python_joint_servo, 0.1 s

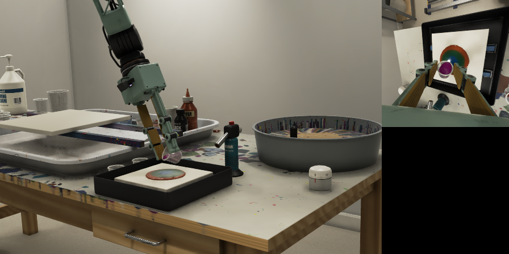R joints 17 51 106 121 -30 46, 744 -368 902, -3 -44 -90, 14 89 -44, 51. Torso joints 224. Base. Camera -361 -1372 1236, 76 62 -18, 63 -78 -4
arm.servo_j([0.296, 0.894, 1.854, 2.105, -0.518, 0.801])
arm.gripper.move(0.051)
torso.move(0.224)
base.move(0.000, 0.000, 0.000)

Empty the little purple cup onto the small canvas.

arm.servo_j([0.276, 0.906, 1.869, 1.997, -0.551, 1.149])
arm.gripper.move(0.049)
